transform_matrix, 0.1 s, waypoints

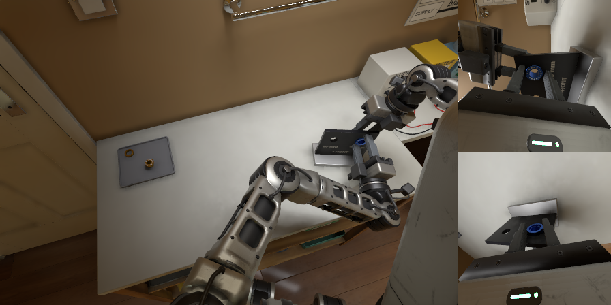R 586 -77 100, -5 30 -95, 14 -94 -30, 32. L 554 -81 94, 99 15 0, -4 28 -96, 40. Base. Camera 84 174 690, 52 15 -84, 22 -98 -4
right matrix: 0.989 0.140 -0.048 0.586 0.148 -0.942 0.301 -0.077 -0.003 -0.305 -0.952 0.100; gripper: 0.032
left matrix: 0.141 -0.041 0.989 0.554 -0.950 0.277 0.146 -0.081 -0.280 -0.960 0.000 0.094; gripper: 0.040
base: 0.000 0.000 0.000

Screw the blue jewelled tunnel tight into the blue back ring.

right matrix: 0.989 0.141 -0.040 0.584 0.146 -0.942 0.303 -0.077 0.005 -0.305 -0.952 0.101; gripper: 0.000
left matrix: 0.142 0.042 0.989 0.553 -0.949 -0.279 0.148 -0.080 0.282 -0.959 0.001 0.095; gripper: 0.041
base: -0.001 0.000 0.001
